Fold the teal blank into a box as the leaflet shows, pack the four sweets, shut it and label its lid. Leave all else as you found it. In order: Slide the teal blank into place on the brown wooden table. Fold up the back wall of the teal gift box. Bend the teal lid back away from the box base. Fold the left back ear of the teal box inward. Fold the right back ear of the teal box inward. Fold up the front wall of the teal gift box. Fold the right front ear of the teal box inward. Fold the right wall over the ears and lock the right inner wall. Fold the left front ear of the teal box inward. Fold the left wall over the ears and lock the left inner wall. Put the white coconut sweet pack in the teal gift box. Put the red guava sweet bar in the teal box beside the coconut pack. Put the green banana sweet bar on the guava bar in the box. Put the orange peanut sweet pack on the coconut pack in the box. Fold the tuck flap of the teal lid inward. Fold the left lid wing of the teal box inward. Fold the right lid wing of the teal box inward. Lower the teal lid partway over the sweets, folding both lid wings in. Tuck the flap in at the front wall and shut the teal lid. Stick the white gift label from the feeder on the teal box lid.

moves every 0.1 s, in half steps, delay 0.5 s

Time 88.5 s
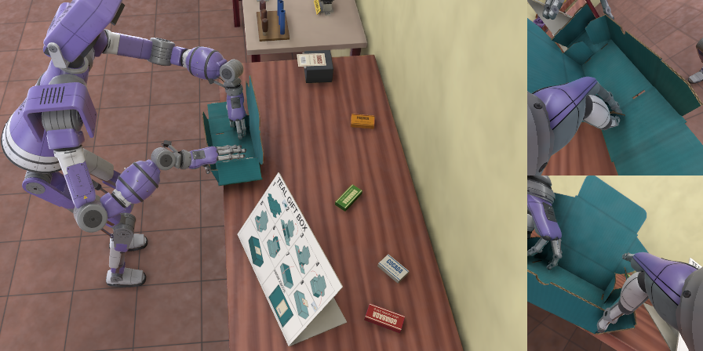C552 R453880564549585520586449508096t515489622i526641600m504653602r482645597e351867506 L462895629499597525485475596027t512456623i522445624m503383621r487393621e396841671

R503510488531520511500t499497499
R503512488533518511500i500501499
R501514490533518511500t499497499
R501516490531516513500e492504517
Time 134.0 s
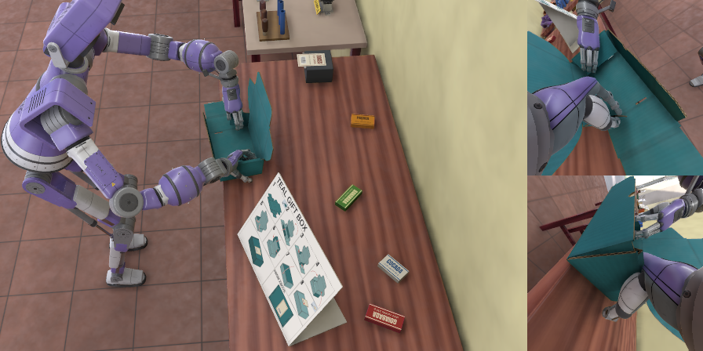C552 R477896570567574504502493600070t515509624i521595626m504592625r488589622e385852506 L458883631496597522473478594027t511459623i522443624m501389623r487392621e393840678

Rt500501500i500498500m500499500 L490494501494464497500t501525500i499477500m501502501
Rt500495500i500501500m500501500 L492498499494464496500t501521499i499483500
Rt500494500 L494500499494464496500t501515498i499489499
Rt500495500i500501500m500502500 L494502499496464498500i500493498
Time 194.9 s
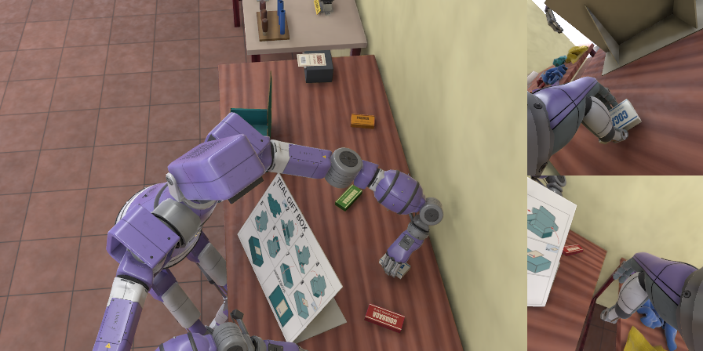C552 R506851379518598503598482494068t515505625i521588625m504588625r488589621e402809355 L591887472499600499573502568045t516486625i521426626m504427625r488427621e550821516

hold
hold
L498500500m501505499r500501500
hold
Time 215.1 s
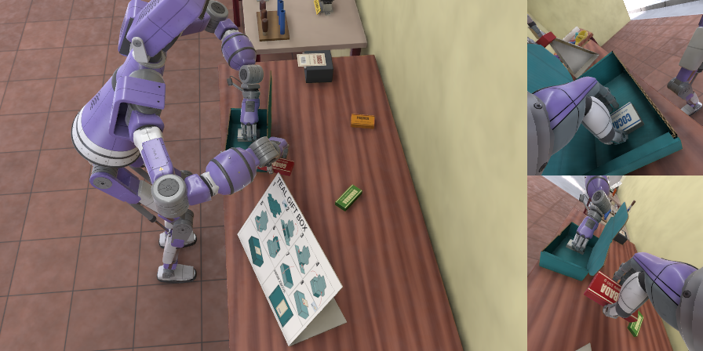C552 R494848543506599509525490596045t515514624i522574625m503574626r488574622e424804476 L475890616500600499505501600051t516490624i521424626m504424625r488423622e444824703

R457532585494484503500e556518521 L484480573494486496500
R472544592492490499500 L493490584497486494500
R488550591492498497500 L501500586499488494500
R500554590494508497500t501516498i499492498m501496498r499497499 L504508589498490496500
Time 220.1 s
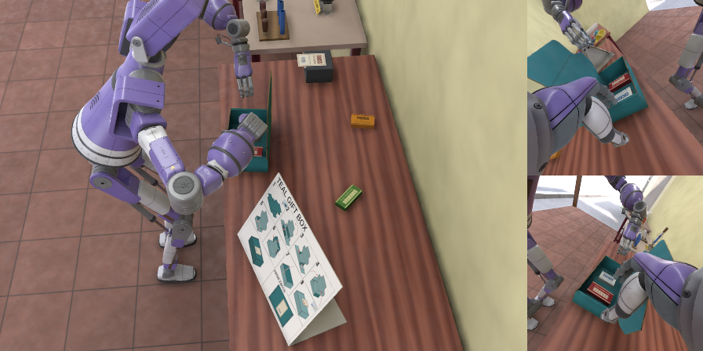C552 R475848562490599509499491600068t515505625i521588625m504588625r487588621e433807479 L472871651508600495490506599064t515493624i521414626m504414625r488413622e412809723

hold
hold
hold
hold
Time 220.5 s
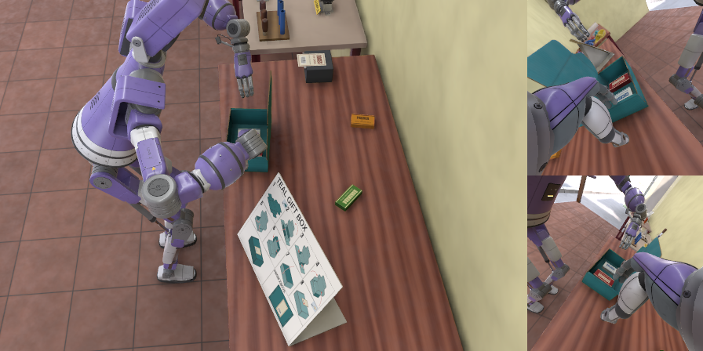C552 R475844540499600506496494600068t515505625i521588625m504588625r487588621e416800474 L472871651508600495490506599064t515493624i521414626m504414625r488413622e412809723

hold
B501499503
B503495511
B507489523
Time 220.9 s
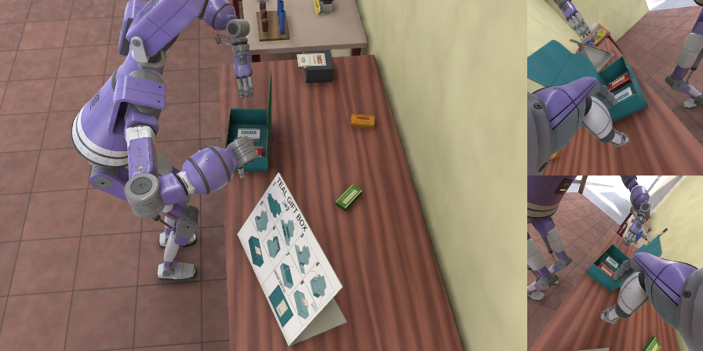C552 R474843535503600504496497600068t515505625i521588625m504588625r487588621e413799473 L472871652508600495490506599064t515493624i521414626m504414625r488413622e412809723

B511483535
L502500496 B514478546
B517474556
B520471565
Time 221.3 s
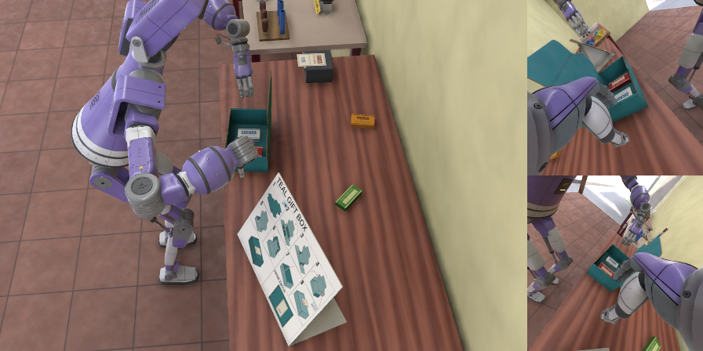C552 R474843536503600503496497600068t515505625i521588625m504588625r487588621e415799473 L471871652509600495489506599064t515493624i521414626m504414625r488413622e411809723

B523468572
B524466575
B525465578
B524465577
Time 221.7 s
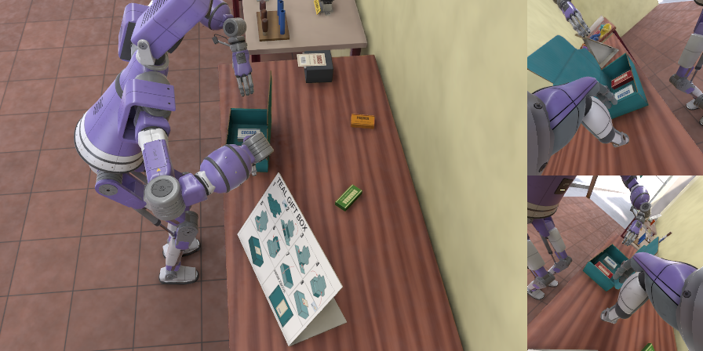C552 R486843539502600504484497599068t515505625i521588625m504588625r487588621e437799470 L470871654509600496478506597064t515493624i521414626m504414625r488413622e401809717

B524466575
B523467573
B521470567
B518473559
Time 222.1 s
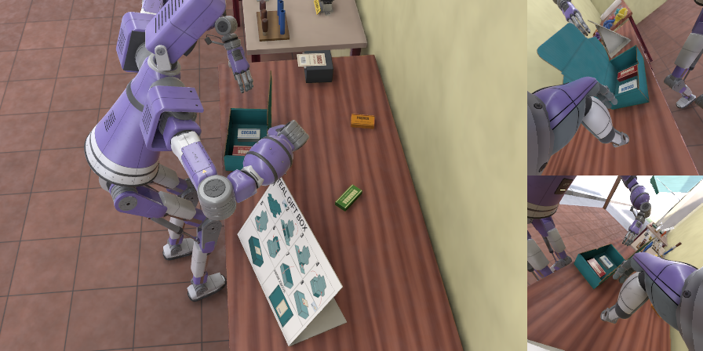C552 R507843550501600504464497593068t515505625i521588625m504588625r487588621e476800473 L468870659510600498458506591064t515493624i521414626m504414625r488413622e386809705

B515478548
B512483538
B508488527
B504494514
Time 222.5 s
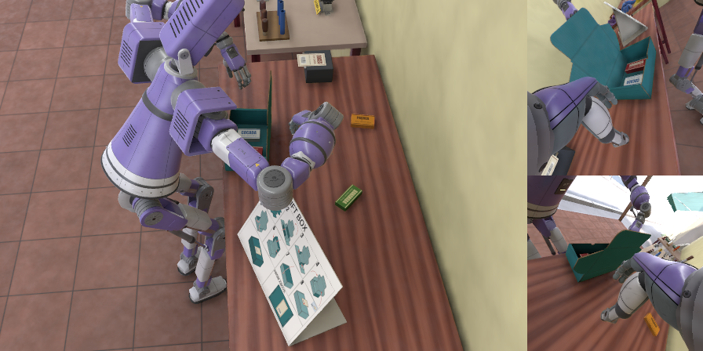C552 R526843565500600504444497583068t515505625i521588625m504588625r487588621e511800483 L464870663510600500439506579064t515493624i521414626m504414625r488413622e374809691

hold
hold
hold
hold
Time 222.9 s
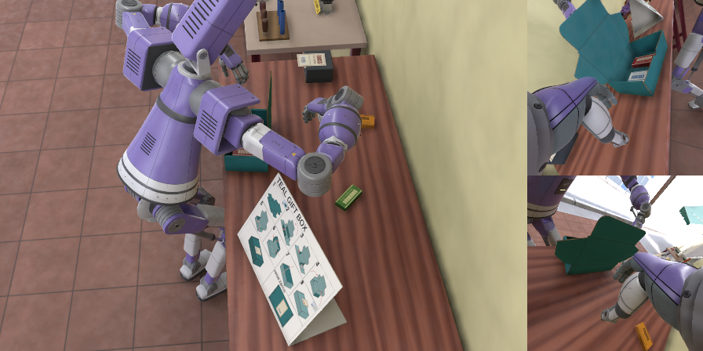C552 R536844577500600504434497575068t515505625i521588625m504588625r487588621e530800492 L461871665510600501429506570064t515493624i521414626m504414625r488413622e369809682

hold
R516526473500498500500t500501500
R532552449500494502500
R542562435
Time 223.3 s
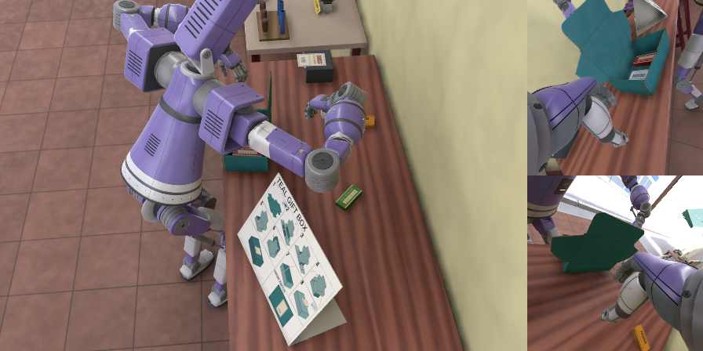C552 R537843578500600504433497574068t515505625i521588625m504588625r487588621e531799492 L460871666510600501428506569064t515493624i521414626m504414625r488413622e369809682

R544562433498496502500
R540560435498496500500
R539560437498496500500
R540562435498496500500
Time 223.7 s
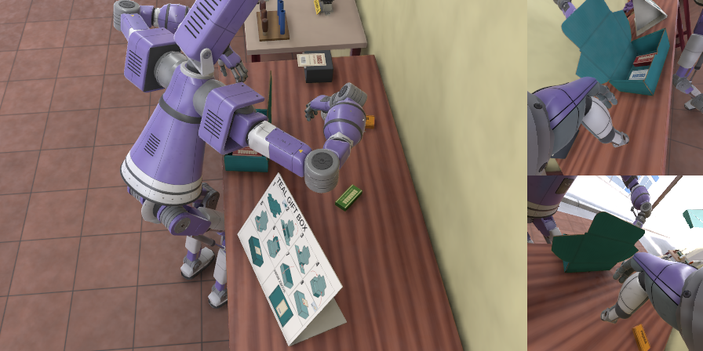C552 R538845576500600504432497573068t515505625i521588625m504588625r487588621e530799491 L460871666510600501428506569064t515493624i521414626m504414625r488413622e369809682

R539564437498496500500
R539568439498496498500
R537570441498496498500
R535570445496494500500
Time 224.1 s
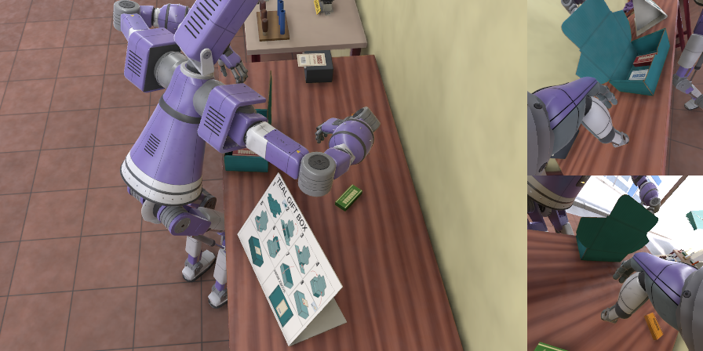C552 R548860561498600504429496571068t515506625i521588625m504588625r487588621e526797487 L460871666510600501428506569064t515493624i521414626m504414625r488413622e369809682

R532568449496494500500
R521544468
R507516489
hold
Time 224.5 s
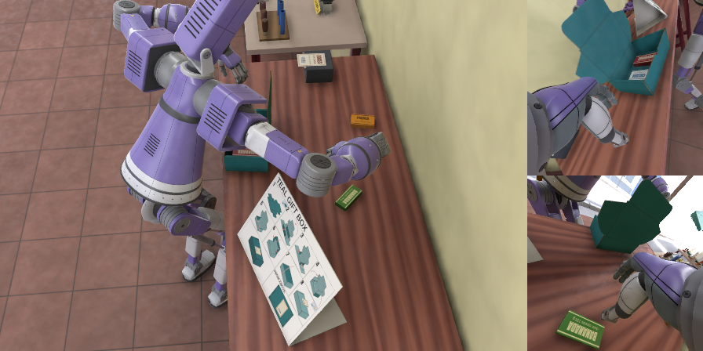C552 R556874548498600503427497569068t515506625i521588625m504588625r487588621e528799488 L460871666510600502428506569064t515493624i521414626m504414625r488413622e369809682

hold
hold
hold
R504534504t500504500i500494500m500495500r500495500
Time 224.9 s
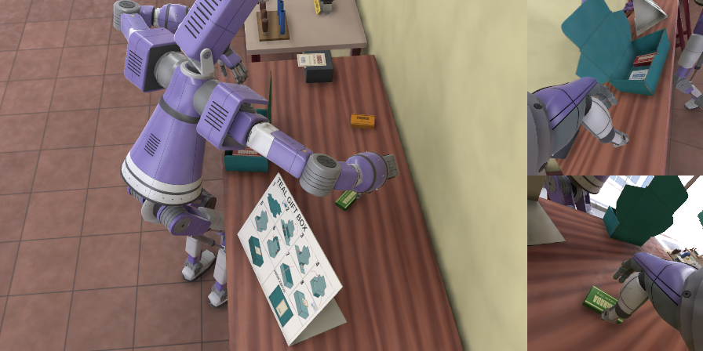C552 R562885539498600501425497567068t515506625i521588625m504588625r487588621e530803491 L460871666510600502428506569064t515493624i521414626m504414625r488413622e369809682

R505566508500502500500
R503566506t500504500i500494500m500495500r500495500
R502544502t500504500i500495500m500495500r500495500
R498522500t500504500i500495500m500495500r500495500
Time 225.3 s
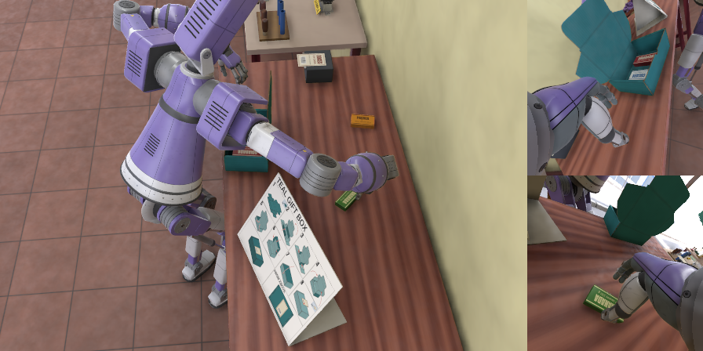C552 R562885539498600501425498567068t515506625i521588625m504588625r487588621e530803491 L460871666510600502428506569064t515493624i521414626m504414625r488413622e369809682

R498508500t500504500i500495500m500495500r500495500
Rt500504500i500495500m500495500r500495500
Rt500504500i500495500m500495500r500495500
Rt500504500i500495500m500495500r500495500
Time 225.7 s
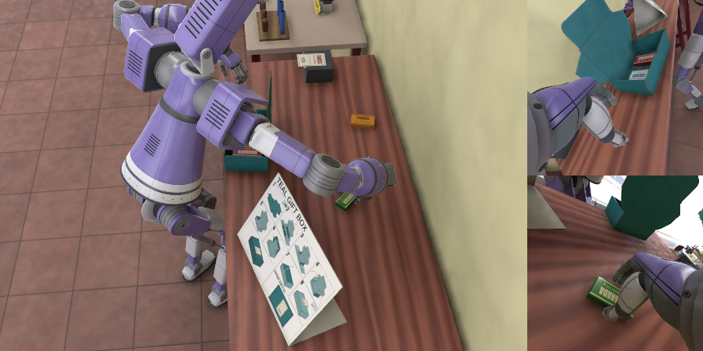C552 R563897540498600501426498567056t515510625i521581625m504582625r487582621e533809495 L460871666510600502428506569064t515493624i521414626m504414625r488413622e369809682

Rt500504500i500495500m500495500r500495500
Rt500500499i500501500m500495500r500495500
Rt500504500i500499500m499500500r500495500
Rt500511498i500496499m500500499r500499500
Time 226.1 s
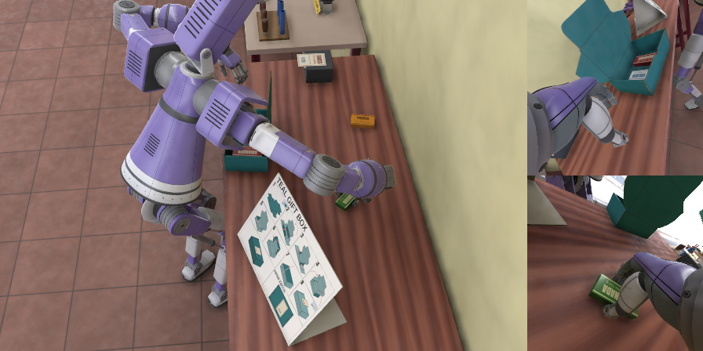C552 R562899540498600501426498567047t515514625i521575625m504576625r487577621e533809496 L460871666510600502428506569064t515493624i521414626m504414625r488413622e369809682

Rt500517498i499492499m500499499r501499500
Rt500516497m500497499r501498499
R500496500t500516497i500491498m500495499
R500488500
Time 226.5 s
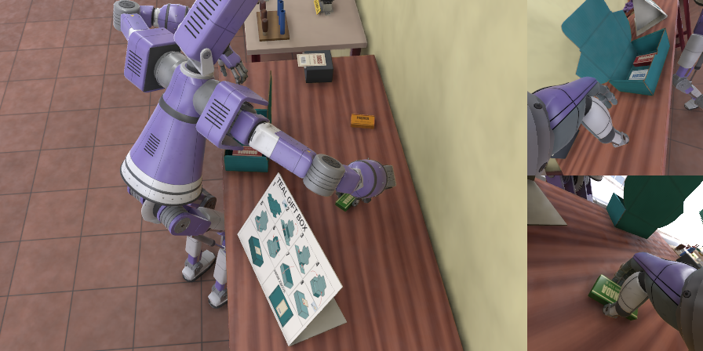C552 R562898540498600501426498567043t516514624i521573625m504572626r487571622e533809496 L460871666510600502428506569064t515493624i521414626m504414625r488413622e369809682

R500472500i500490498
R500440500r500498500
R500418500
R500438500
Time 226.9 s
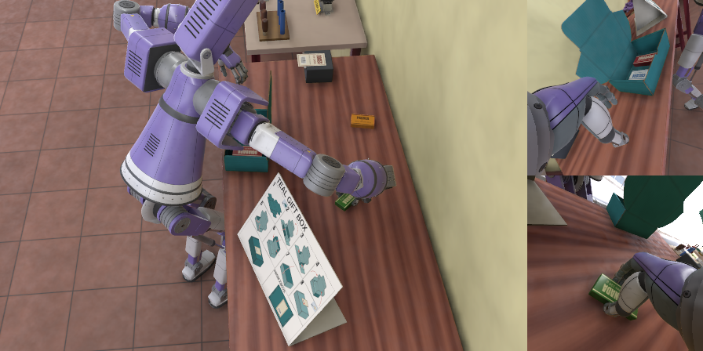C552 R562898540498600501426498567040t516518624i521573626m504573625r488572622e533809496 L460871666510600502428506569064t515493624i521414626m504414625r488413622e369809682

hold
R500498500500500500500
hold
hold
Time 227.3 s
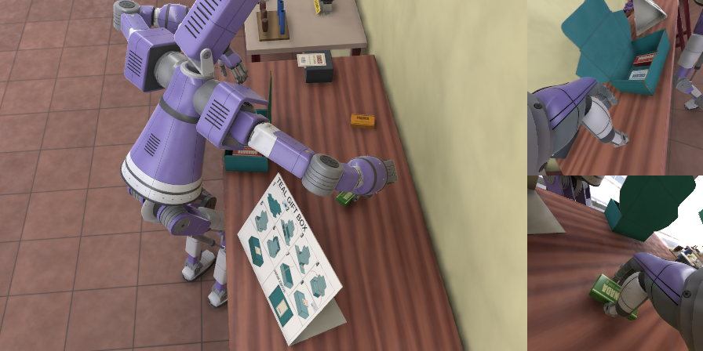C552 R562890540498600501426498567040t516517624i521572625m504572625r487572622e532806493 L460871666510600502428506569064t515493624i521414626m504414625r488413622e369809682

R502462502502506500500 L512500529502490498500t500503500i500497500m500497500r500497500
R504422504502510498500t499515497i500491498r500497499 L525500558504482496500t500508500i500491500m500491500r500492500
R504404504502514498500 L528508569506480497500t500509500i500491500m500491500r500492500
R500402504502516500500e474478474 L523516562506482497500
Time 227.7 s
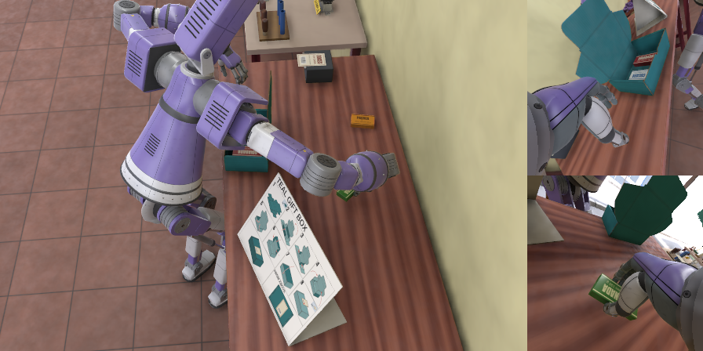C552 R562884540499600501426498567040t516517624i521572625m504572625r487572622e530803491 L460871666510600502428506569064t515493624i521414626m504414625r488413622e369809682

R498406504502518502500 L513512535
R497408506502520502500 L505504512
R494406505500522502500
R491404507500524502500
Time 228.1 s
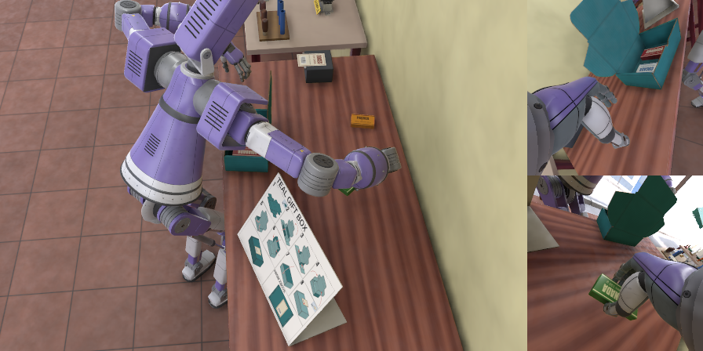C552 R563871541500600502430498572040t515517624i521572625m504572625r487572622e526797487 L464871675511599505422506562078t515500625i521406626m504406626r488406622e371809683

R490406505502524502500
R490406503502526502500
R490408503500528502500
R490412503500526502500
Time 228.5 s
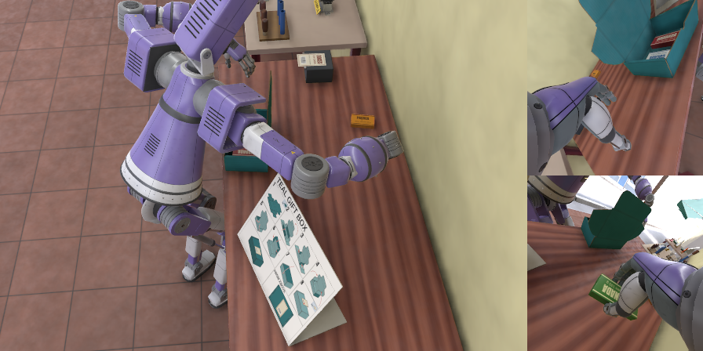C552 R562851542499600503442497581040t515517624i521572625m504572625r487572622e520793482 L466873680512599507419506559083t515503624i521404626m504404625r488404622e372810683

R494446501500516502500
R498482500
hold
hold
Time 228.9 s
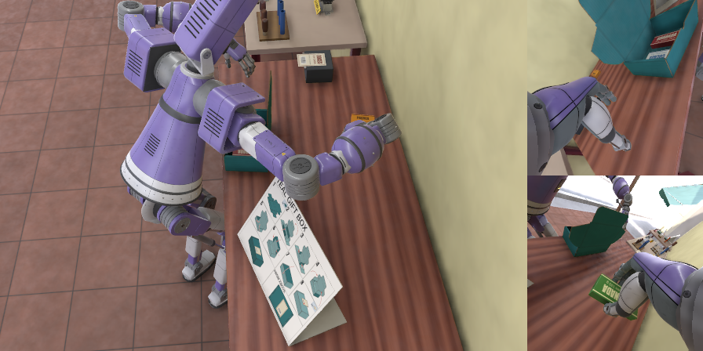C552 R560831543499600503458496591040t515517624i521572625m504572625r487572622e515790479 L466873680512599507419505559083t515503624i521404626m504404625r488404622e372810683

hold
B500502495
B500504487
B501506477
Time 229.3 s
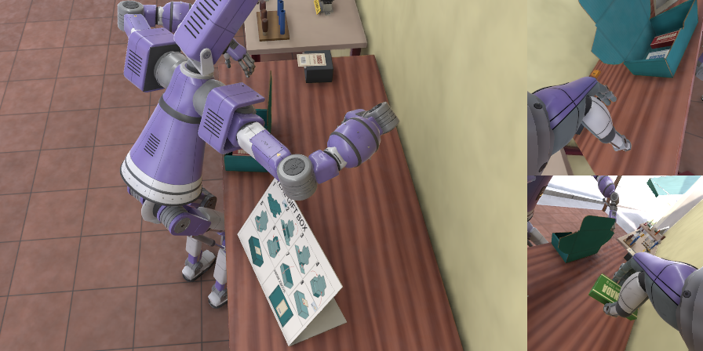C552 R559824543498600503465496594040t515517624i521572625m504572625r487572622e513789478 L466873680512599507419505559083t515503624i521404626m504404625r488404622e372810683

B502507468
B503510458
B503512450
B503514443
B503515437
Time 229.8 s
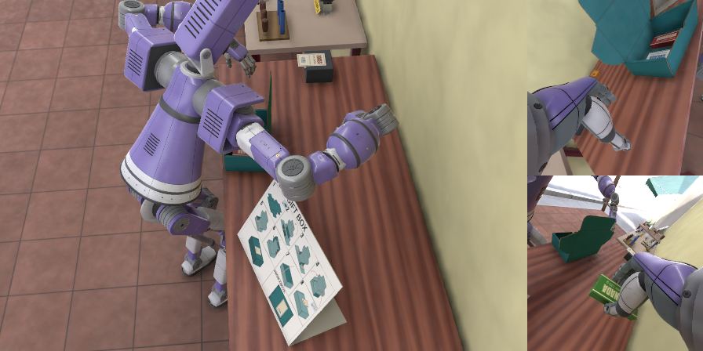C552 R558824540498600504467496594040t515517624i521572625m504572625r487572622e509789476 L468873680512599507421505560083t515503624i521404626m504404625r488404622e375810686

B504516431
B505518425
B505519421
B505519420
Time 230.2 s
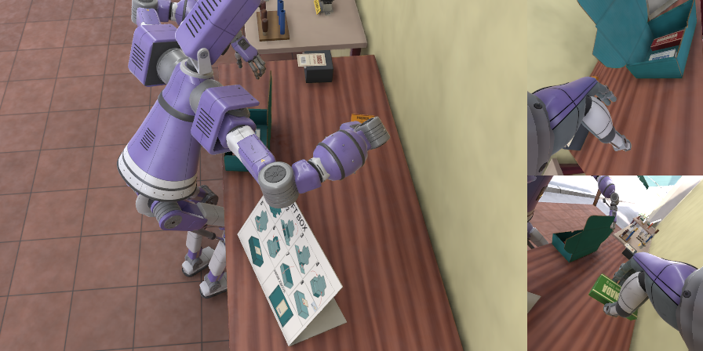C552 R551824527499600504480496598040t515517624i521572625m504572625r487572622e493789470 L481873678513599505429505570083t515503624i521404626m504404625r488404622e390810696

B505519418
B505520416
B505520417
L500500500 B505520418
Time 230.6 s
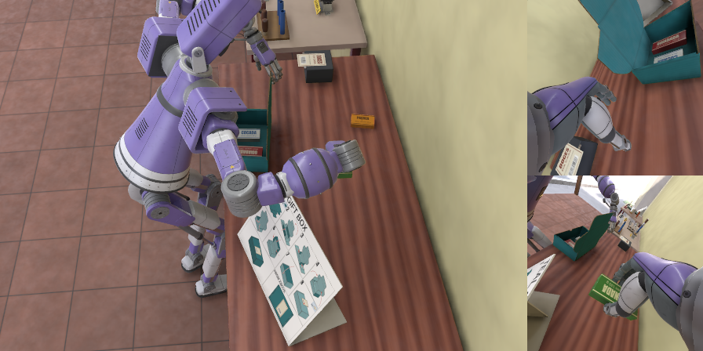C552 R539824511499600504498496600040t515517624i521572625m504572625r487572622e474789465 L497873671514599503443505582083t515503624i521404626m504404625r488404622e408810705

B505518423
B505517426
B504517430
B504515438
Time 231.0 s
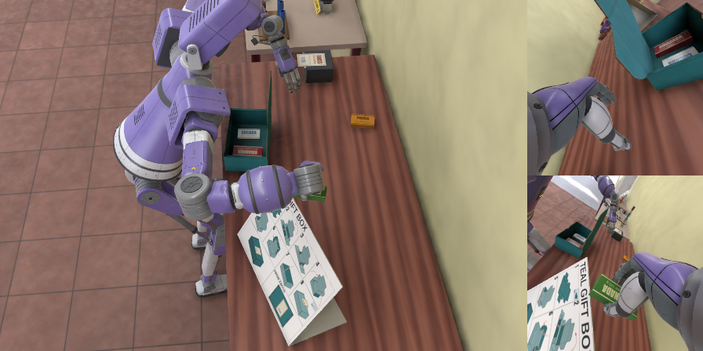C552 R515824491501600504525496597040t515517624i521572625m504572625r487572622e437789465 L518873657514599499467505594083t515503624i521404626m504404625r488404622e446810714

B503514444
B503511452
B502509459
B502508468
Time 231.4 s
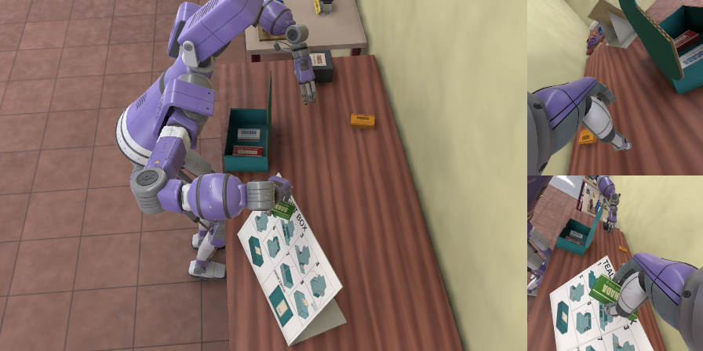C552 R492824480501600504546496589040t515517624i521572625m504572625r487572622e411789472 L533873641513599496490505599083t515503624i521404626m504404625r488404622e475810713

B501506478
B500503487
hold
hold
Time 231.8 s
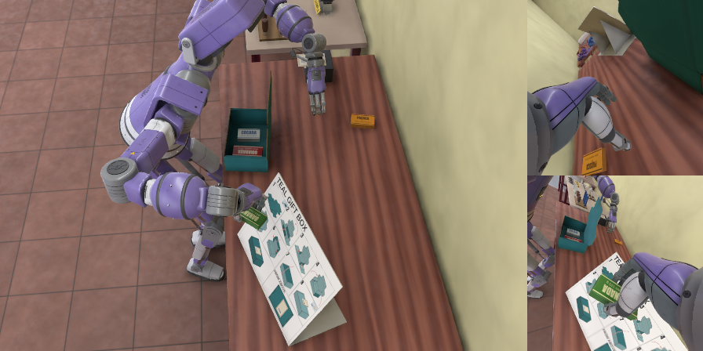C552 R475824476502600504560496580040t515517624i521572625m504572625r487572622e394789480 L540873628512599494506505600083t515503624i521404626m504404625r488404622e494810709

hold
hold
hold
hold
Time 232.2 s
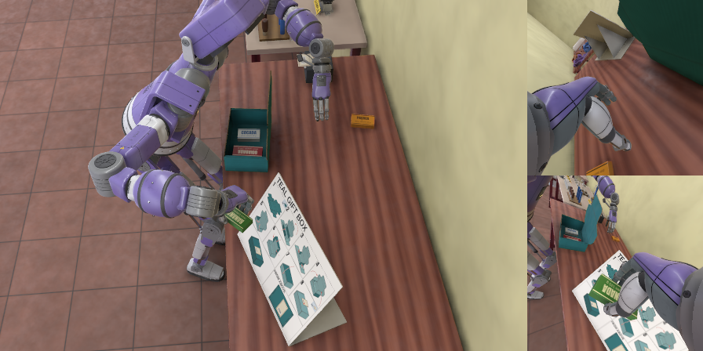C552 R468824475502600503565496576040t515517624i521572625m504572625r487572622e390789483 L543873623512599493511505599083t515503624i521404626m504404625r488404622e499810707

L541508514502500504500t500499500
L582518527501500508500t500496501i499501500m500501500
L598526530501500510500t500499500
L598530528503498508500t500497500i500502500
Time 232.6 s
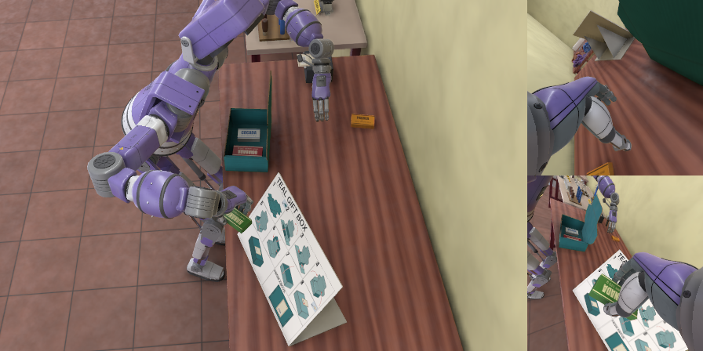C552 R468824475502600503564496576040t515517624i521572625m504572625r487572622e390789483 L543873623512599493511505599083t515503624i521404626m504404625r488404622e499810707

L596532526503498506500t500493501i500504501m500502500
L596532526503498506500t500501500i500499500m500499500
L588530524506502504500m500499500e555516424
L583528521506504504500t500505499m500499500
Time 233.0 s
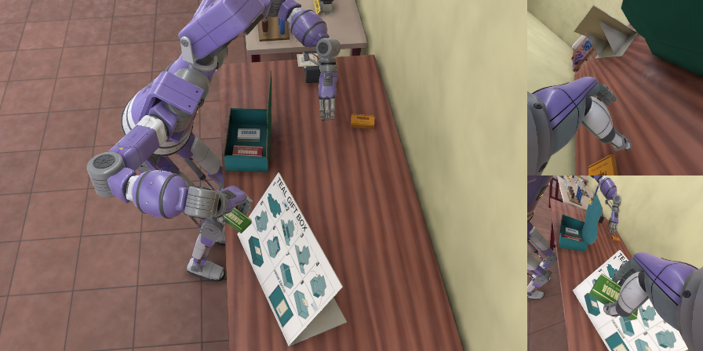C552 R468824475502600503564496576040t515517624i521572625m504572625r487572622e390789483 L553875627508599494511505599081t515501625i521405626m504404625r488404622e505813702

L563520515506504504500
L531510509
L510500505502500498500
hold
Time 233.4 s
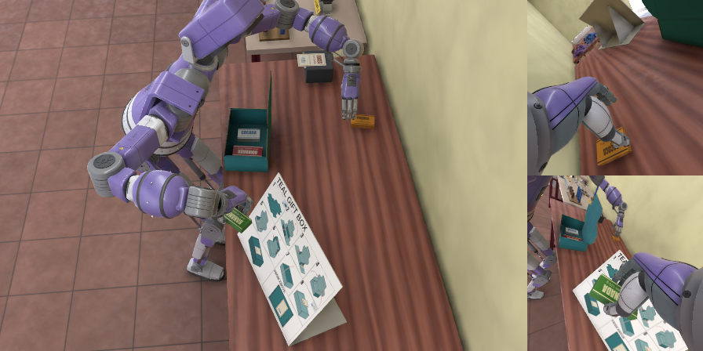C552 R468824475502600503564496576040t515517624i521572625m504572625r487572622e390789483 L573882633502600495510504599077t515498625i521406626m504405625r488404622e516819688

L500500500
L502518496t500495500i500504500m500505500r500504500
L509550491500502500500
L509568489i500504500m500505500r500504500
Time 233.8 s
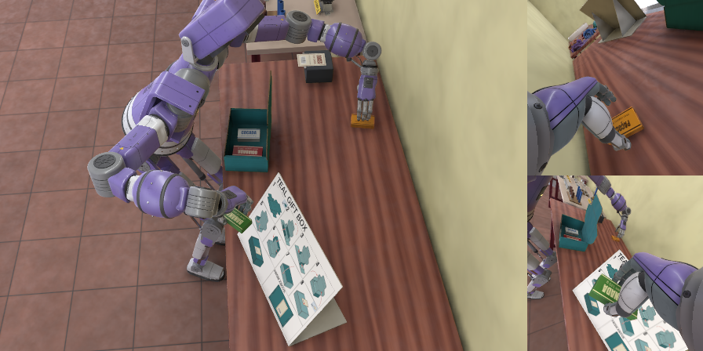C552 R468824475502600503564496576040t515517624i521572625m504572625r487572622e390788483 L584885635499600498513502599082t515502624i521405626m504405625r488404622e522820676

L505558492500502500500t500496500i500504500m500505500r500504500
L502536498t500496500i500504500m500505500r500504500
L500514500t500496500i500504500m500505500r500504500
L500504500t500496500i500504500m500505500r500504500
